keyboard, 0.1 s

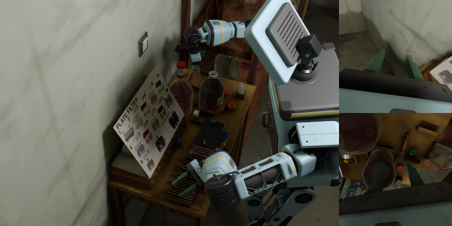R 141 1339 1667, 17 98 7, -10 -5 99, 50. L 36 1354 936, -82 38 -43, -47 0 88, 50. Base. Camera 1544, 0 71 71, 100 0 0

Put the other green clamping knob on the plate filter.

R> d3 f14 w14
